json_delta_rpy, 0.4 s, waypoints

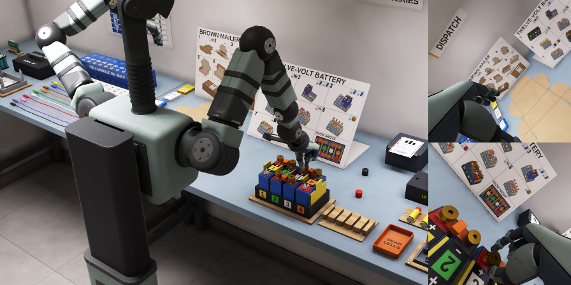R 462 -241 121, 1 0 -100, 100 -8 1, 8, tips 5 25 103, 18 54 106, 5 37 55, -8 34 50. L 434 361 400, 0 0 -100, -100 0 0, 81, tips 13 10 103, 18 -89 104, 3 -89 105, -11 -90 102. Base. Camera -854 -1016 1087, 66 57 -50, 63 -78 -6

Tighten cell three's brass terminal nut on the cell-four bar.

{"right": {"position": {"x": -0.1, "y": -1.9, "z": -0.4}, "rotation": {"roll": 0.1, "pitch": 0.2, "yaw": 31.2}, "grip": 0.22, "thumb": {"thumb_x": 6.2, "thumb_y": -6.4, "thumb_z": 1.2}, "index": {"index_x": -4.1, "index_y": 7.8, "index_z": -0.5}, "middle": {"middle_x": 0.0, "middle_y": 0.0, "middle_z": 5.4}, "ring": {"ring_x": 0.0, "ring_y": 0.0, "ring_z": 4.4}}, "left": {"position": {"x": 0.3, "y": -1.9, "z": 0.3}, "rotation": {"roll": 0.1, "pitch": 0.1, "yaw": 0.0}}, "base": {"forward": 0.0, "left": 0.1, "turn_left": 0.0}}
